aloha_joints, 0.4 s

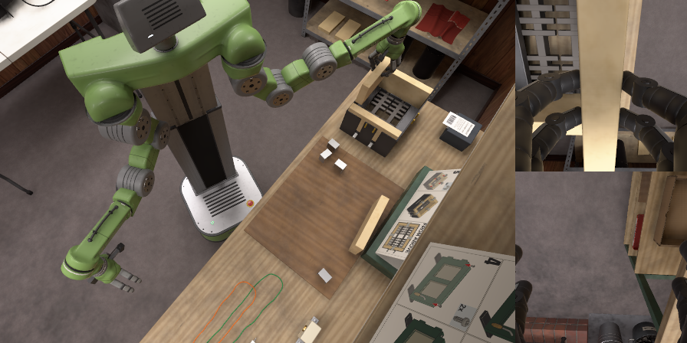R joints 42 -22 86 51 67 -156 -3, 374 -461 157, 0 0 -100, 89 46 0, 126, tips 18 -74 147, 18 74 147, -18 74 147, -18 -74 147. L joints 83 39 63 13 66 -155 6, 153 750 287, 0 -1 -100, -92 -39 0, 25, tips 18 20 145, 18 -21 146, -18 -21 146, -18 20 146. Torso joints 737. Base. Camera 720 -63 1305, -36 16 -92, 46 89 -3
[1.443, 0.684, 1.096, 0.235, 1.158, -2.708, 0.112, 0.20, 0.018, 0.020, 0.145, 0.018, -0.021, 0.146, -0.018, -0.021, 0.146, -0.018, 0.020, 0.146, 0.740, -0.378, 1.503, 0.897, 1.169, -2.719, -0.056, 1.00, 0.018, -0.074, 0.147, 0.018, 0.074, 0.147, -0.018, 0.074, 0.147, -0.018, -0.074, 0.147, 0.737, 0.000, 0.000, 0.000]

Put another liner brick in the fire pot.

[1.448, 0.639, 1.064, 0.292, 1.128, -2.664, 0.080, 0.08, 0.018, -0.012, 0.128, 0.018, 0.024, 0.118, -0.018, 0.025, 0.117, -0.018, -0.024, 0.117, 0.743, -0.374, 1.497, 0.897, 1.168, -2.717, -0.061, 1.00, 0.018, -0.074, 0.147, 0.018, 0.074, 0.147, -0.018, 0.074, 0.147, -0.018, -0.074, 0.147, 0.738, 0.000, 0.000, 0.000]
